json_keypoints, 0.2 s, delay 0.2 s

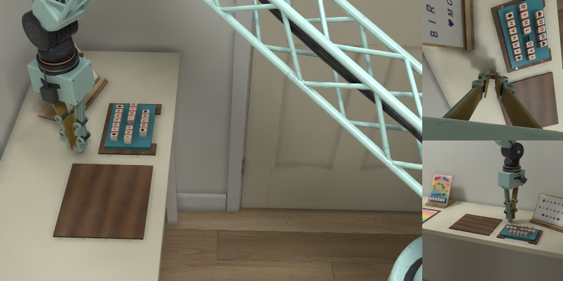R 750 -582 43, 0 0 -100, -91 42 0, 17. Base. Camera 406 424 1035, 1 -71 -70, -100 -2 1
{"arm": {"points": [750.8, -581.2, 162.6, 767.1, -589.4, 42.6, 733.6, -574.0, 42.6]}, "base": [0.0, 0.0, 0.000]}

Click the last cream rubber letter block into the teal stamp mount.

{"arm": {"points": [725.3, -598.4, 198.0, 739.1, -603.3, 78.0, 711.7, -593.6, 78.0]}}
